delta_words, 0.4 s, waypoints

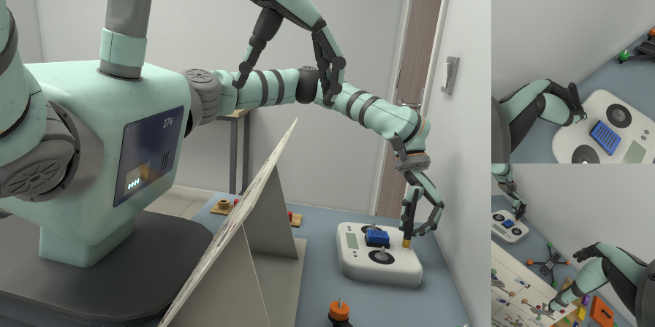R 42 45 397, -8 100 2, 96 8 -28, 81, tips 13 -10 103, 18 89 104, 3 90 105. L 328 328 621, -46 85 -27, -83 -30 47, 8, tips 17 -28 105, 19 -49 105, 4 -48 104. Base. Camera 402, 1 32 95, 100 -4 0

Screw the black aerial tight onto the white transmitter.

R near 1 tipaway 0 L left 2 down 1 ccw 8 open 6t500504500i500496500m499496501 B500500500
